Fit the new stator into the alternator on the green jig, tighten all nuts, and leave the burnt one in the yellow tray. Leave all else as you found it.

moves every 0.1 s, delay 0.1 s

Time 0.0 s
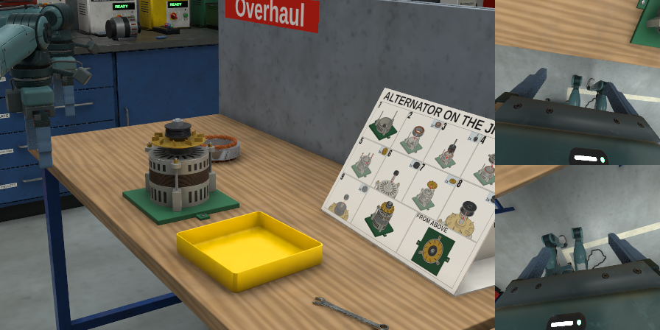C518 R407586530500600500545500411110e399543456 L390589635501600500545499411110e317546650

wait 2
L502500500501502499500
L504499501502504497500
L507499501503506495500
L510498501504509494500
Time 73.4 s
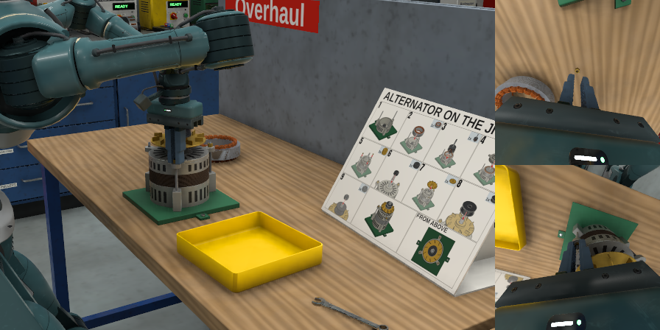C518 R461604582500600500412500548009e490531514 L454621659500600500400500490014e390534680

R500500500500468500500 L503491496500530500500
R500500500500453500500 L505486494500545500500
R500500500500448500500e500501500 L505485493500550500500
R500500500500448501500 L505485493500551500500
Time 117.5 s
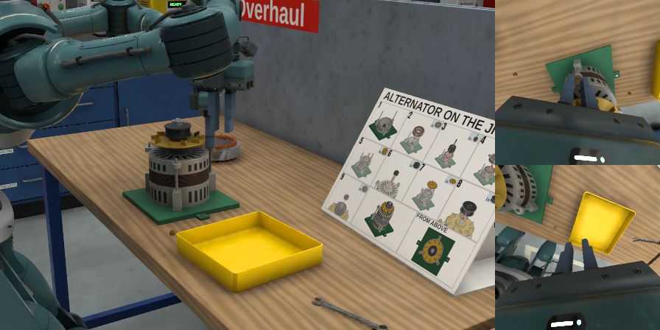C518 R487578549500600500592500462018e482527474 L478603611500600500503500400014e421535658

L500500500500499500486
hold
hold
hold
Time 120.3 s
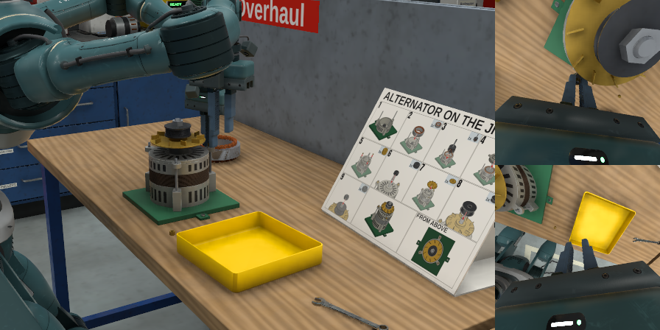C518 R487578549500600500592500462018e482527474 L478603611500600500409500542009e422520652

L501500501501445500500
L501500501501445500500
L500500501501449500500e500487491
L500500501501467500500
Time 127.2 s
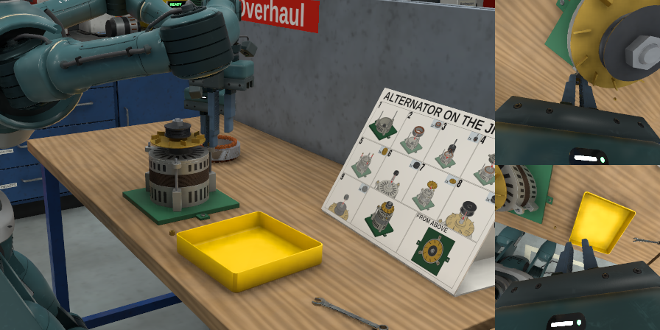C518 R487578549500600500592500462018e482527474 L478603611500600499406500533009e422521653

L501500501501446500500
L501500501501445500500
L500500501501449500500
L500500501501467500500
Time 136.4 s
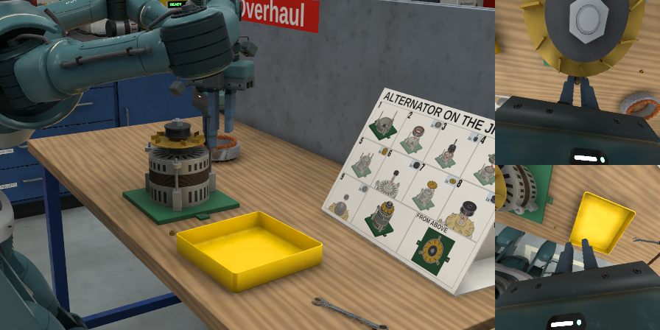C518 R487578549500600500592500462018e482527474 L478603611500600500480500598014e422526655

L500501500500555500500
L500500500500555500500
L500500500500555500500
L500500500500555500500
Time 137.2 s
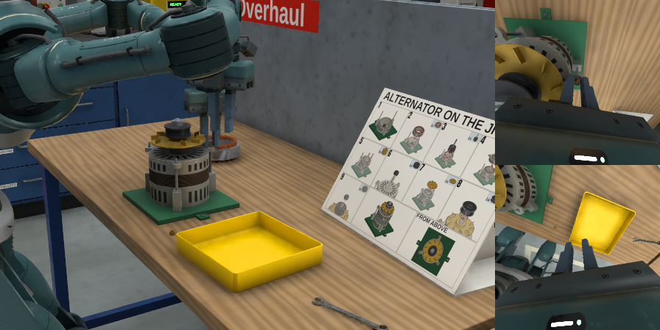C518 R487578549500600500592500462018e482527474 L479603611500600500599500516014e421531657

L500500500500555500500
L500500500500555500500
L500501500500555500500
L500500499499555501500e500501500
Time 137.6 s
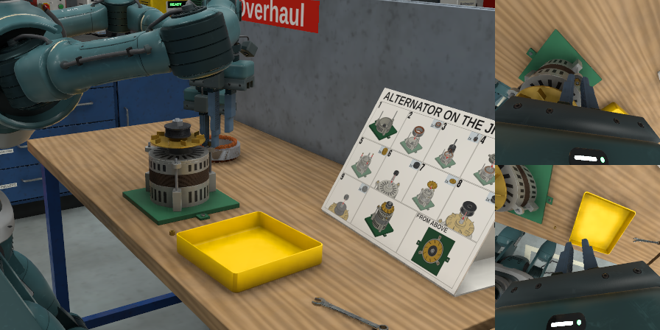C518 R487578549500600500592500462018e482527474 L478603611500600500580500440014e421534658

L500500500500555500500
L500500500500555500500
L500500500500551500500
L500498500500533500500
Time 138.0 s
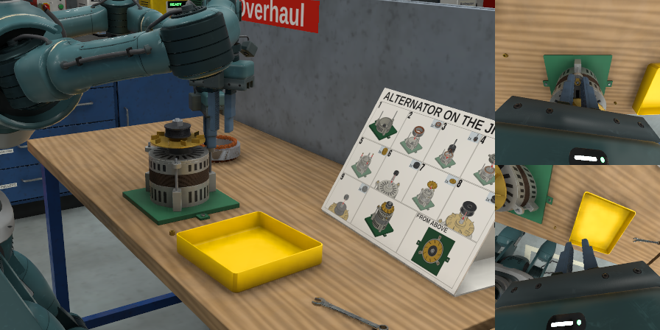C518 R487578549500600500592500462018e482527474 L479603611500600500514500401014e421535658

L500497500
hold
L500499500
hold
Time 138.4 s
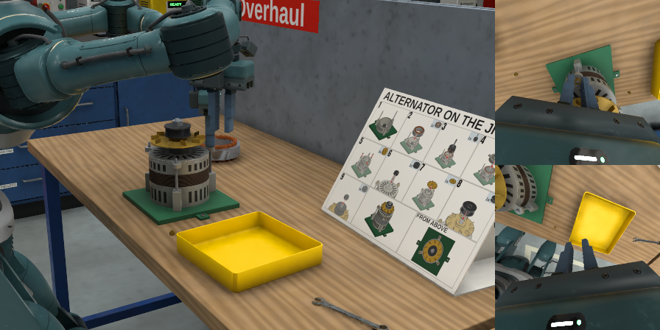C518 R487578549500600500592500462018e482527474 L479602611500600500504500400014e421535658

hold
L500500500500500500486
hold
hold
hold
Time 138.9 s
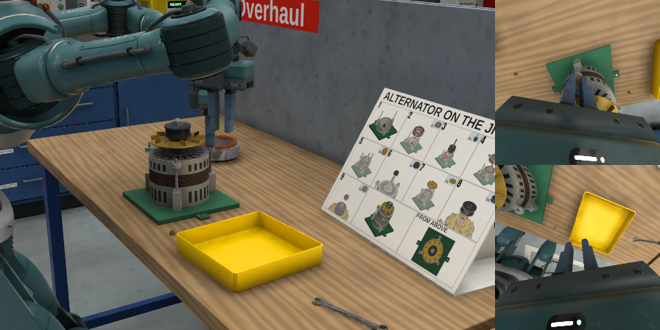C518 R487578549500600500592500462018e482527474 L478602611500600500503500400009e421535658

L500500500500488500500
L500500500500467500500
L500500500500451500500
L500500500500446500500e500495499
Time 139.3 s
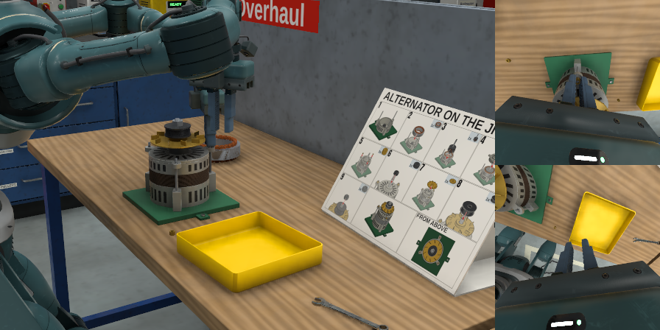C518 R487578549500600500592500462018e482527474 L478602611500600500543500410009e421534658

L500500500500445500500
L500500500500445500500
L500500500500445500500
L500500500500445500500e500492498
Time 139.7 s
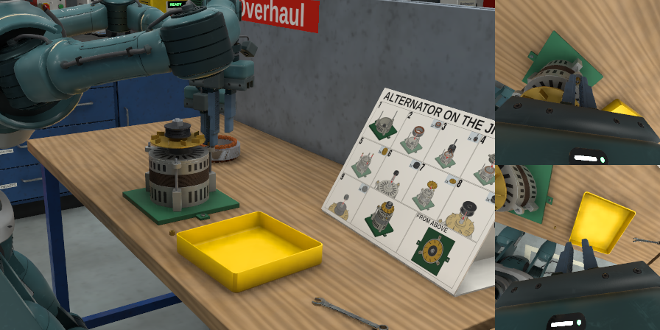C518 R487578549500600500592500462018e482527474 L478602611500600500595500469009e421533658

L500500500501445500500
L500500500501446500500
L500500500500445500500
L500500500500445500500
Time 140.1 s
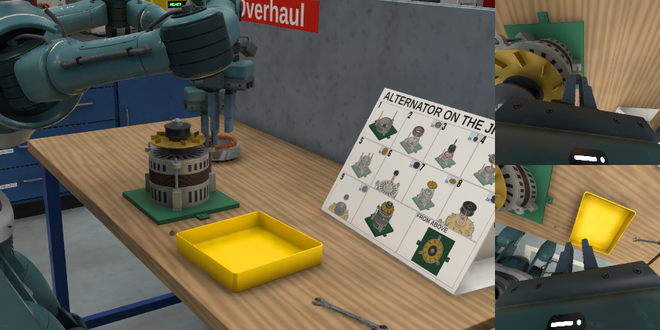C518 R487578549500600500592500462018e482527474 L478602611500600500589500546009e421530657

L500500500501445500500
L500500500501445500500e501491496
L500500500500445500500
L500500501500445500500
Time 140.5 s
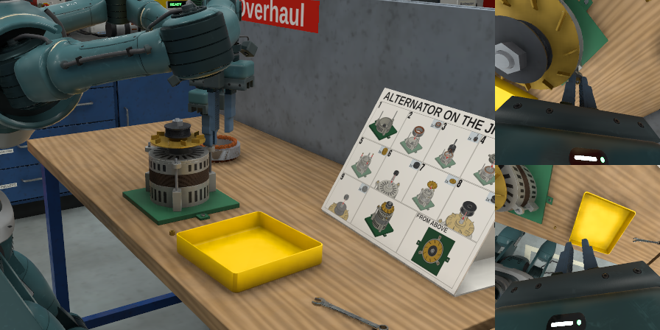C518 R487578549500600500592500462018e482527474 L478602611500600499528501596009e421527656

L501500501501445500500
L501500501501445500500
L501500501501445500500
L501500501501445500500e500489495
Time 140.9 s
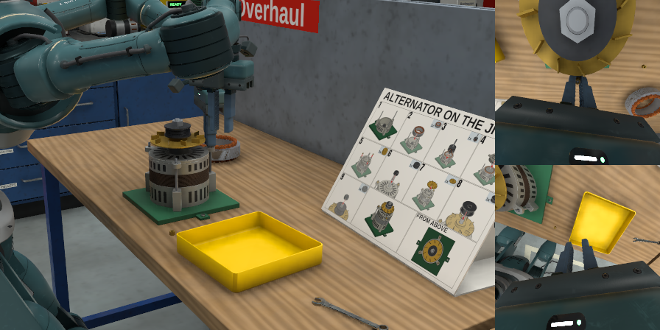C518 R487578549500600500592500462018e482527474 L478602611500600499450500587009e422524655

L501500501501445500500
L500500501501445500500
L501500501501445500500
L501500501501445500500
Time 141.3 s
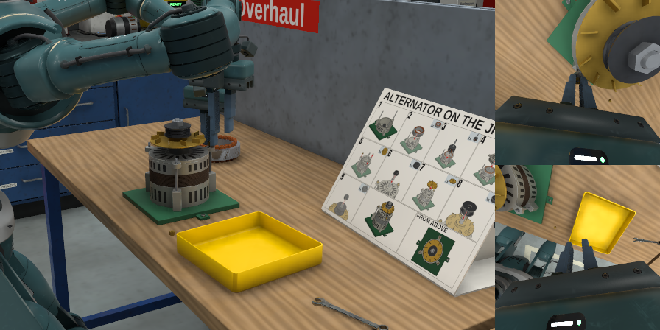C518 R487578549500600500592500462018e482527474 L478602611500600499403500524009e422520653

L501500501501445500500
L501500501501445500500
L500499501501457500500e500488492
L500497501500479500500
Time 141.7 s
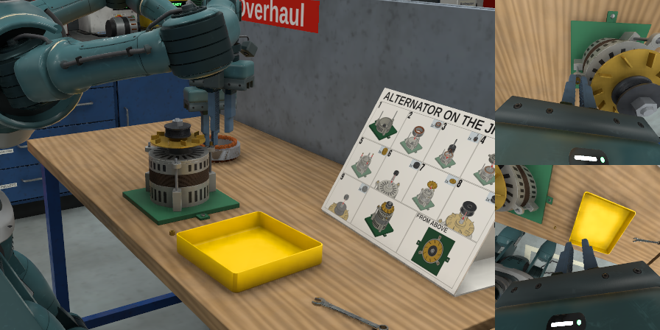C518 R487578549500600500592500462018e482527474 L478602611500600500412500452009e422516650

L500494501500494500500
L500492501
L500493501
hold
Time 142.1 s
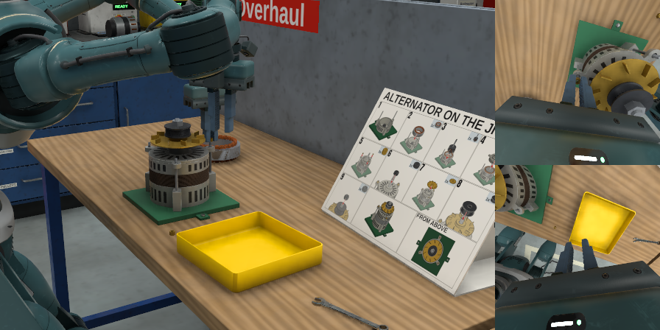C518 R487578549500600500592500462018e482527474 L478599611500600500415500447009e421514649

hold
hold
R496501508500500500540 L500494502
R491501518500500500540 L500489506
R485502529500500500540 L499492517
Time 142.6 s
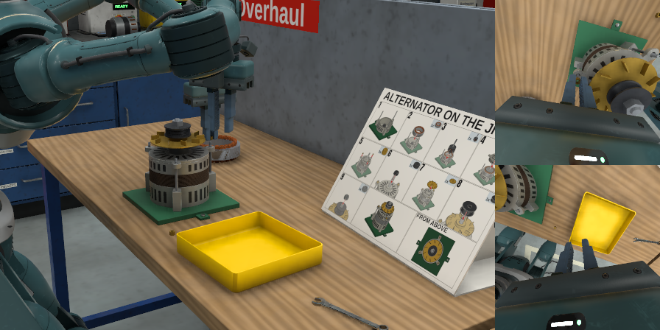C518 R486578551500600500592500462027e483526477 L478597612500600500415500448009e420513650

R481503537500500500540e510491536 L497502529
R479503542500500500535e509489543 L492514539
R478502545 L487523543
R477503546 L481528540
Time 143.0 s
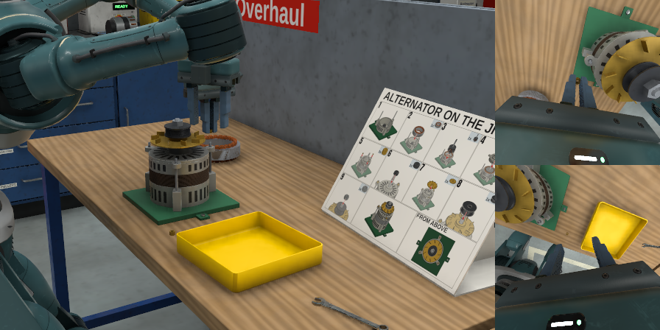C518 R478579567500600499593500462063e487523495 L476600625500600500415500448009e414516659

R477503545 L476531536
R478503545 L472534530e480517525
R478503544 L471537524e479529527
R479503542 L474541518e481534524
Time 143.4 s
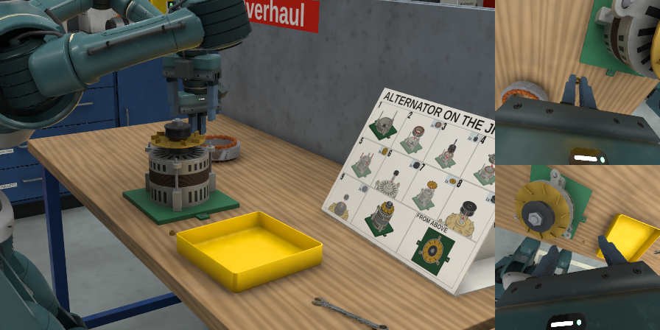C518 R468580587500600499592500462075e487521516 L466614639500600500415500448009e406524670

R482502536 L479542513e485535518
R487501526 L488535507e494529509
R492501516 L496528502
R496500508 L500518500
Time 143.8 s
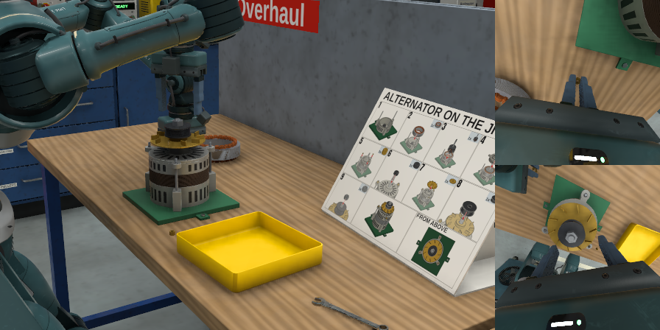C518 R461581601500600500592500462075e484522529 L459630644500600500415500447009e403536674

L500510499e500510501
L500504500
L500503500
hold
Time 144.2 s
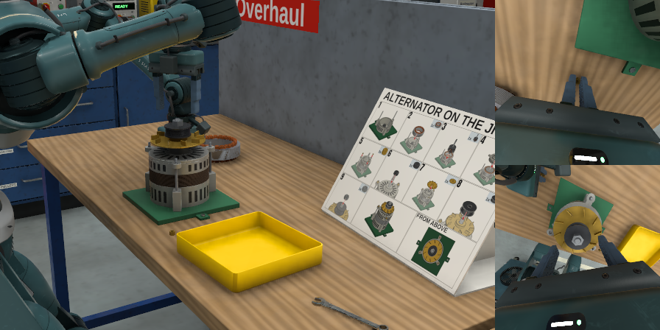C518 R461581602500600500593500462075e484522530 L459633644500600500415500447009e403539675

R501501500
hold
hold
L500503500500500500510
L500503500500500500509
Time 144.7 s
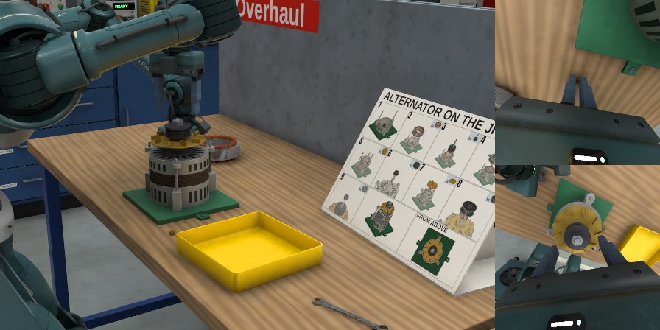C518 R461581602500600500593500462075e484522530 L459633644500600500415500447010e403539675

hold
hold
R501502500
R501510500 L502499501
R501519501 L502495501
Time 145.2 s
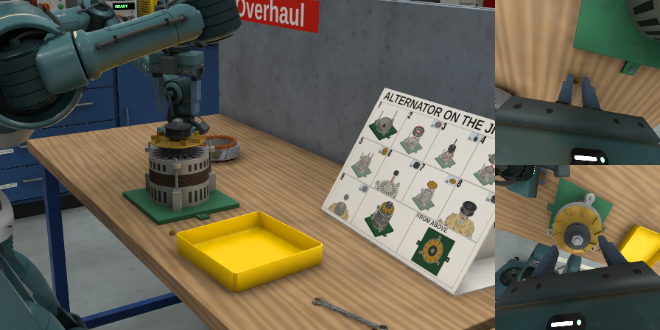C518 R461582602500600500593500462075e484522530 L459633644500600500415500448018e403539675

R500524501 L501489501
R499523500e501508503 L500483500
R499519500 L500479500
R500514500 L500477500
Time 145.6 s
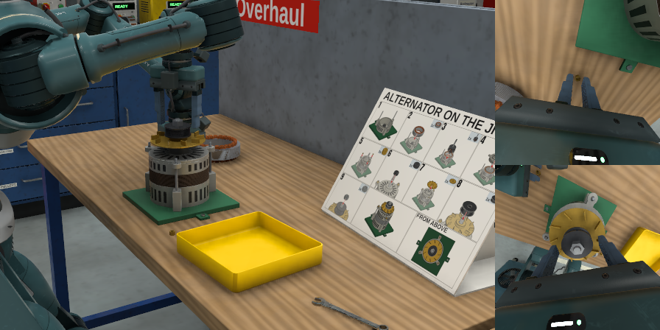C518 R461592602500600500593500462075e485526531 L459628644500600500415500447018e401536675

L500481500
R500502500 L500487500
L500494499
hold
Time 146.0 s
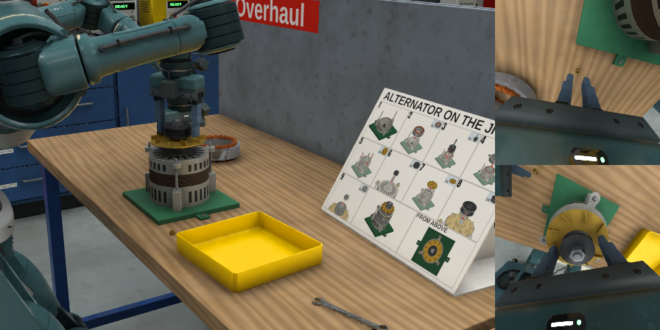C518 R461594602500600500593500462075e485527531 L459621644500600500415500447018e399533676

L500500500
hold
R500500500500500500460
R500500500500500500460
R500500500500500500460
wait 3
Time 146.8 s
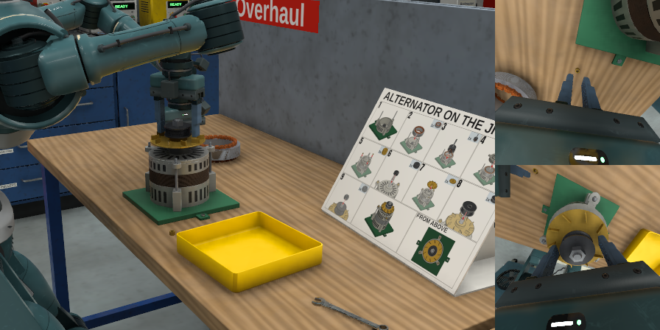C518 R461594602500600500593500462069e485527531 L459621644500600500415500447018e399533676

R500500500500500500460
R500500500500500500460
R500500499500500500490
R500500500500500500490
R500499500500500500490
